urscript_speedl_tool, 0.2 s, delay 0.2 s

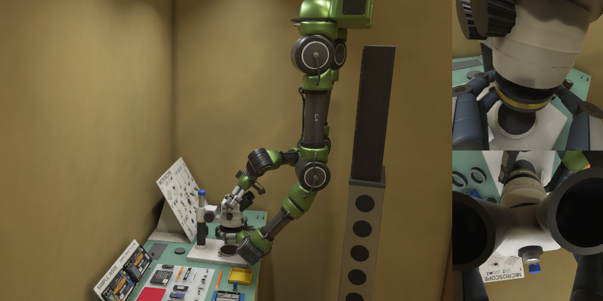R 32 593 1578, -52 85 5, -19 -6 -98, 105, tips 0 -61 144, 12 61 146, -12 61 146. L 43 708 1572, -52 16 84, 84 -10 54, 72, tips 0 47 145, 12 -52 147, -12 -33 146. Base. Camera 1591, 1 23 97, 100 -3 0

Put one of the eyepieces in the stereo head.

speedl(in_tool([-0.020, 0.003, -0.113, -0.14, -0.10, -0.08]), a=5) # right
rq_move(24) # right
set_thumb([0.000, 0.000, 0.000]) # right
set_index([0.000, -0.007, -0.002]) # right
set_middle([0.000, -0.006, 0.002]) # right
speedl(in_tool([0.000, 0.000, 0.000, 0.01, 0.01, 0.01]), a=5) # left
rq_move(140) # left
set_thumb([0.000, 0.000, 0.000]) # left
set_index([0.000, 0.000, 0.000]) # left
set_middle([0.000, 0.000, 0.000]) # left
set_base([0.000, 0.000, 0.00])
